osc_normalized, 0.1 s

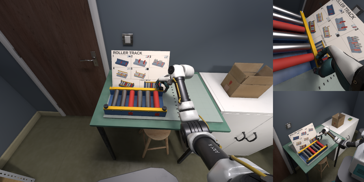R 596 -307 97, 1 1 -100, 85 52 1, 35, tips 16 23 124, 24 70 125, 8 77 126, -10 40 66, -21 39 59. Base. Camera 71 -19 654, 69 -14 -71, -20 -98 0

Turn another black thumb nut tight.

[0.070, -0.050, 0.000, 0.000, 0.000, 0.000, 0.32, 0.000, 0.000, 0.000, 0.000, 0.000, 0.000, 0.000, 0.000, 0.000, 0.000, 0.000, 0.000, 0.000, 0.000, 0.000, 0.000, 0.000, 0.000]
